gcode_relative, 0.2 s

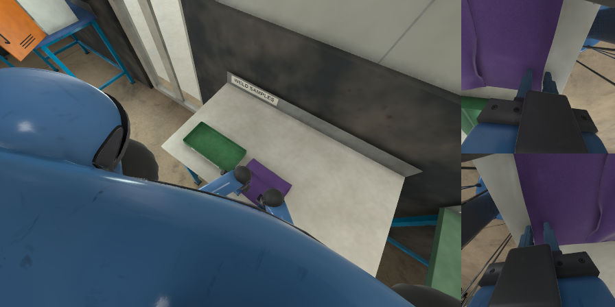R 256 -63 13, 1 0 -100, 98 -21 1, 24. L 285 76 13, 0 0 -100, -98 21 0, 25. Base. Camera 83 27 862, 39 19 -90, 45 -90 0

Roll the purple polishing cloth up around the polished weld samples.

T1 G91 G1 X2.1 Y-0.5 Z1.5 A0.1 B-0.2 C0.0 S17.5
T2 G91 G1 X1.5 Y0.0 Z0.0 A0.0 B0.0 C0.0 S17.0
